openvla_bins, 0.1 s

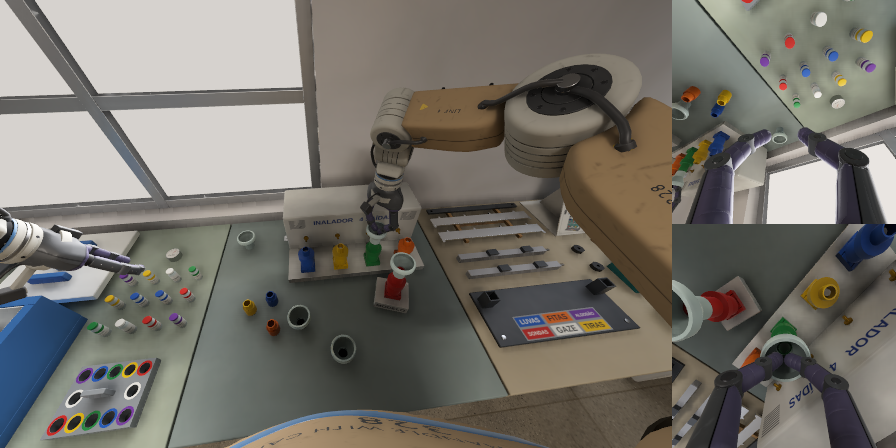R 114 12 607, -1 69 72, -71 -51 48, 1, tips 0 -9 145, 0 8 146. L -424 82 460, 17 36 92, -91 -30 29, 30, tips 0 24 146, 0 -23 146. Base. Head -7 45. Camera 609, 0 -70 -72

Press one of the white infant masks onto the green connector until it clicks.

128 131 130 128 128 128 8 128 128 128 128 128 128 128 128 128 128 128 128 61 128 128 128 128 128 128 128 128 128 128 128
